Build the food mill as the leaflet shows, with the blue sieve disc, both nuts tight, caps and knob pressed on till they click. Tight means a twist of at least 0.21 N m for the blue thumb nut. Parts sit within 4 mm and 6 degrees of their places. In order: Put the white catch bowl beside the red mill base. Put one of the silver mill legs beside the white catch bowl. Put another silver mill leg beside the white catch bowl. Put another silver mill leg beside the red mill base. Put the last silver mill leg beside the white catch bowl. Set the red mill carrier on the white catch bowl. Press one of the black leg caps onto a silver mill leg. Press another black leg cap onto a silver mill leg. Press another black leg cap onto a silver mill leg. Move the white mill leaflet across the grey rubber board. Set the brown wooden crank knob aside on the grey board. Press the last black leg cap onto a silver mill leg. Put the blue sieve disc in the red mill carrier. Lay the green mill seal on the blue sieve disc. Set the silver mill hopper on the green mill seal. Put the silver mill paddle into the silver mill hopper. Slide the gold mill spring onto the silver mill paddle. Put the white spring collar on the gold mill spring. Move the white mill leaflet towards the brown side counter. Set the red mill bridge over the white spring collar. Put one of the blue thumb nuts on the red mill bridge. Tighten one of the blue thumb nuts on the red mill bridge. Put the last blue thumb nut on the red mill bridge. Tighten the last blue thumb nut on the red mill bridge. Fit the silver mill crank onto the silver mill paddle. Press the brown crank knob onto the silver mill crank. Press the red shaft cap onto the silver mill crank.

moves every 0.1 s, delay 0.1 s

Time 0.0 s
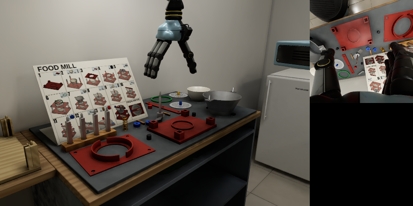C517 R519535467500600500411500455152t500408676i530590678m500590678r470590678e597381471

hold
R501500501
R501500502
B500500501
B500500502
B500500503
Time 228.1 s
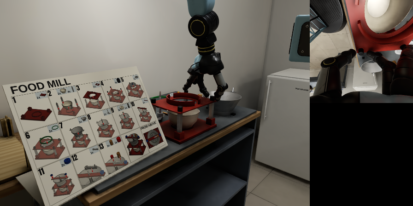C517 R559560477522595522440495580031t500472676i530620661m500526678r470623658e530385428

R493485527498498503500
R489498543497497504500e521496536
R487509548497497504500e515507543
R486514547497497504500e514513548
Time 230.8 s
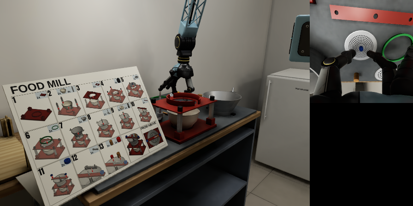C517 R535582550497600504428495569031t500472676i530625657m500526678r470624657e561414493

R499519500t500509497i500496503m500486495r500496503
R499515500t500502500i500499500m500498500r500501500
R500508500t500504499i500499500m500494498r500499501
Rt500509497i500495504m500488496r500495504
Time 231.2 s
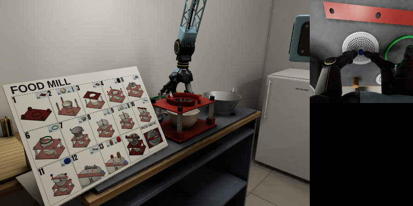C517 R534590550497600503428495569017t500477675i530622659m500518676r470623658e560420496

Rt500499501i500502498m500503501r500501499
Ri500503498m500507503
Rm500509503
Rt500497501m500502501
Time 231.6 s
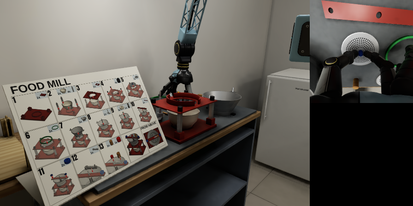C517 R535590550497600504428495569018t500478675i530624657m500520678r470624658e560420496

Rt500498501m500495500
Rm500495500
Rm500495500
Rm500495500
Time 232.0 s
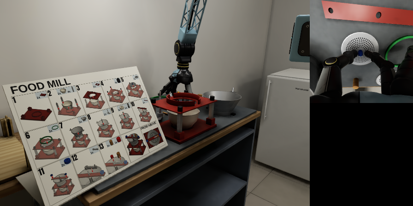C517 R535590550497600504428495569017t500477676i530625657m500518678r470625657e560420496

Rt500499500m500495500
Rm500495500
Rt500503499m500495498
Rt500510497i500495504m500485493r500495505
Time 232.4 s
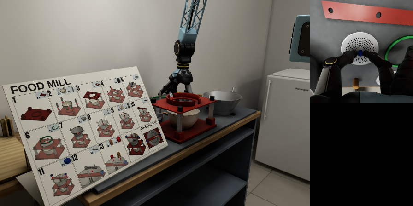C517 R534590550497600504428495569013t500477675i530625657m500513679r470625657e560420496

Rt500517494i500493506m500476487r500493506
Rt500513495i500493506m500480490r500493506
Rt500506498i500492506m500489495r500490508
Ri500492506r500493505
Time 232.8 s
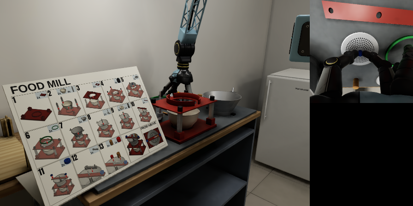C517 R535590550497600503428495569009t500480675i530617663m500512677r470614666e560420496

Ri500492506r500495503
Ri500492505r500498502
Ri500492505
Ri500492505
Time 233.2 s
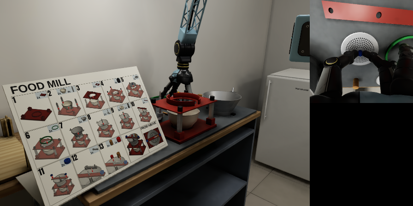C517 R535590550497600503428495569009t500480675i530607670m500512677r470607671e560420496

Ri500492505r500499500
Rr500497502
Rr500495503
hold
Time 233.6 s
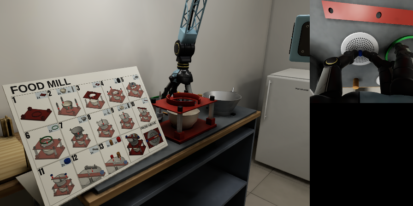C517 R535590550497600503428495569009t500480675i530600675m500512677r470606671e560420496

R500498500
R500488500
R500475499
R500461499t500508497m500487494r500499500
